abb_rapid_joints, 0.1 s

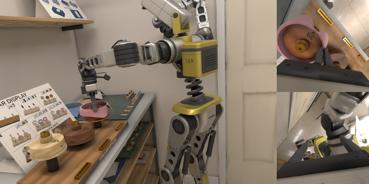R joints 163 20 -139 117 -4 108 144, 176 -161 393, -72 -24 -64, -69 19 70, 110. L joints 78 125 -85 125 92 -85 64, 175 502 153, -6 2 -100, -90 44 6, 6. Torso joints 453. Base. Camera -725 938 467, 76 -60 -26, -64 -76 -11
T_ROB_R: MoveAbsJ [162.6,20.0,-139.2,117.3,-3.8,108.2,144.1], vmax, fine, tool0;
T_ROB_R: g_MoveTo 110.0;
T_ROB_L: MoveAbsJ [77.5,124.6,-84.9,124.7,91.6,-84.9,64.4], vmax, fine, tool0;
T_ROB_L: g_MoveTo 6.3;
Set_torso [453.2];
Set_base [0.0,0.0,0.0];

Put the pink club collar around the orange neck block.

T_ROB_R: MoveAbsJ [162.5,20.0,-139.2,117.4,-3.9,108.1,144.1], vmax, fine, tool0;
T_ROB_L: MoveAbsJ [78.7,124.3,-87.5,124.6,90.0,-83.9,64.5], vmax, fine, tool0;
T_ROB_L: g_MoveTo 0.0;
